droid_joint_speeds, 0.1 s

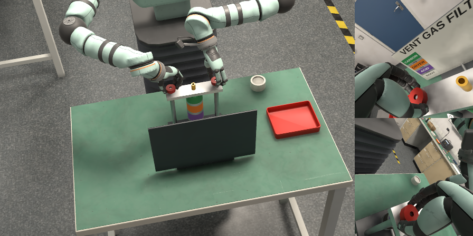R joints 78 43 -66 77 149 -95 -45, 479 -82 225, 0 0 -100, -48 88 0, 27, tips 15 20 104, 18 59 105, 3 60 105. L joints 80 37 -69 108 96 -130 152, 480 67 226, 0 0 -100, -91 -41 0, 27, tips 12 -20 104, 18 -59 105, 3 -60 105. Torso joints 341. Base. Camera 1727 -168 1479, -66 5 -75, 17 98 -8

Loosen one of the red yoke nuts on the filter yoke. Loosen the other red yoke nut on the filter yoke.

[-0.06, 0.63, -0.22, 1.11, -1.50, 1.80, 1.89, 0.61, -0.002, -0.015, 0.000, 0.002, 0.013, 0.000, 0.000, 0.000, 0.000, -0.77, 0.38, 0.76, 0.36, -1.08, 1.70, -3.35, 0.61, -0.006, 0.012, 0.000, -0.001, -0.015, -0.001, 0.001, -0.021, 0.001, 0.000, 0.000, 0.000, 0.00]
